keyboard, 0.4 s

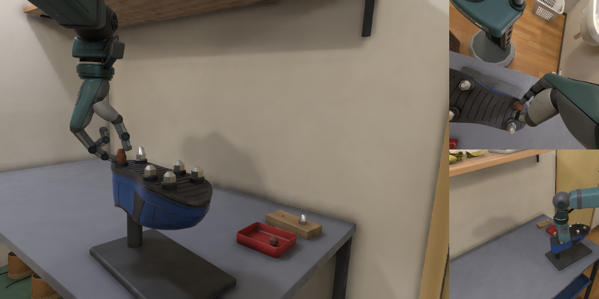R -200 114 593, 55 80 25, -73 60 -33, 8, tips 15 30 124, 16 63 125, 6 44 74. Base. Camera 328, 1 17 98, 100 -4 0

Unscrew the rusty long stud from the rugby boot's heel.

> d2 f1 s1 q22 x8 thumb 5 40 -21 index 8 -38 -22 middle 0 0 -3
